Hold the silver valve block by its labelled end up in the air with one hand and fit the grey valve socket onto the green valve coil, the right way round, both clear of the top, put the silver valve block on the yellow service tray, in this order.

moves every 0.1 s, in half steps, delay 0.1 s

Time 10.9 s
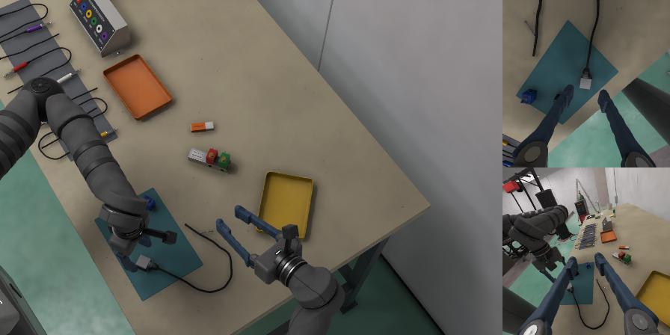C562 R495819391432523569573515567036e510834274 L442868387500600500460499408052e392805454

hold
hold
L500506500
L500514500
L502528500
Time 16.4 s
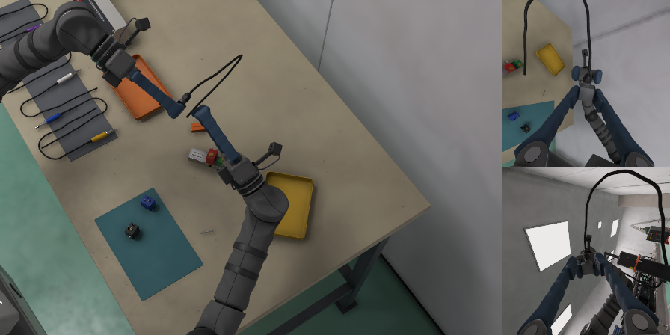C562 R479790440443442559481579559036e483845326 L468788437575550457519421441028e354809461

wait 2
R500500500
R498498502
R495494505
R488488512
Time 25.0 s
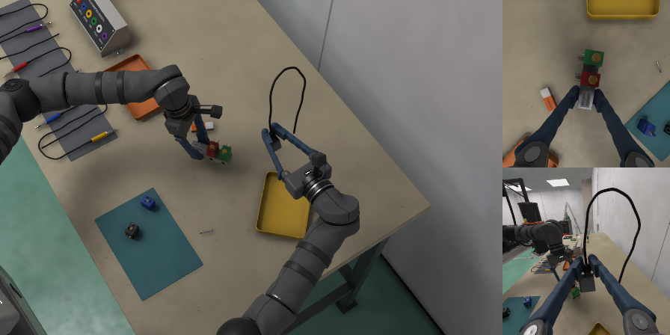C562 R517817445444506583582489556009e502817325 L477868460527596490462500407029e377811458

R486532528503502480500 L571432484491560462500
R476530529502500486500 L579434483493564454500
R472524526 L577442485497560455500
R470520522 L569450486498552457500
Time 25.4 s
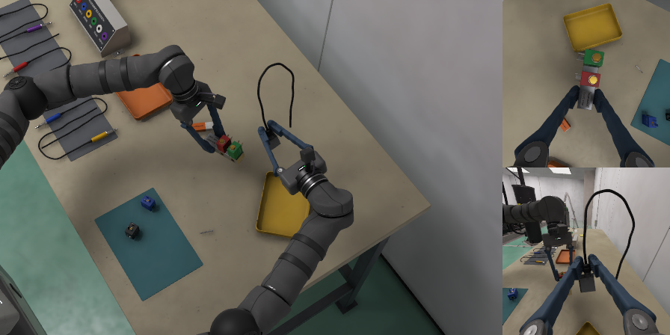C562 R514823450446511583580477555009e499816330 L489855458540587472432508427029e384809456

R473516518 L550462489499538465500
R478514515 L533474495500526476500
R484510512 L519484497500514486500
R489506506
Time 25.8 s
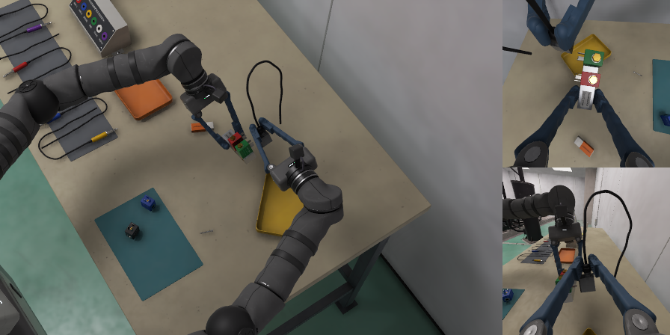C562 R510825453446512583580477555009e497818331 L497849456548579462421521443029e387809455

R493502503
hold
hold
hold
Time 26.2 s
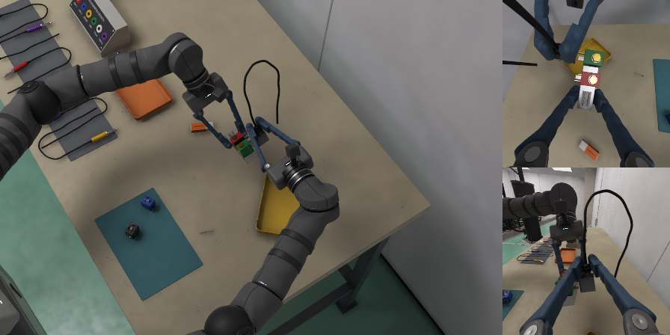C562 R509826454446512583580477555009e497819331 L499848456549578461420523445029e388809454

R498500498
R497500495502498498500
R495500495
hold
R496500497502500500500
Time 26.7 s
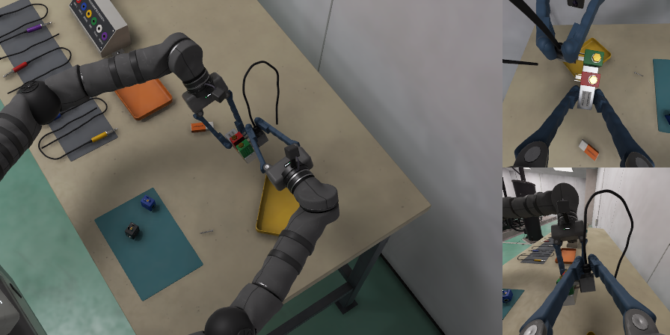C562 R508826454445511583579476556009e497819330 L499848456549578461420523445029e388809454

R496502497
R495502495
R493500495
R493502495
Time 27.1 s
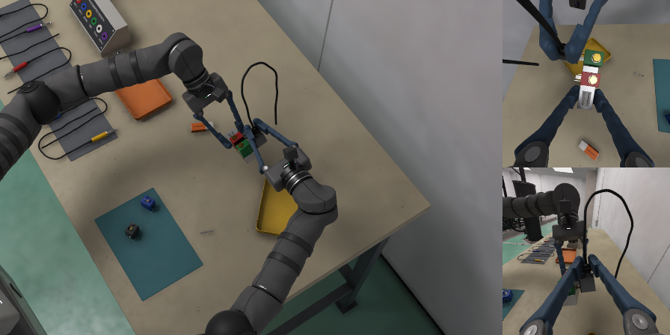C562 R507826453446511583580475555009e497821329 L499848456549578461420523445029e388809454

R491502493500502502500
R489504492499504504500
R487504490499506506500 L500498502498498500500
R489504490499506504500e498538475
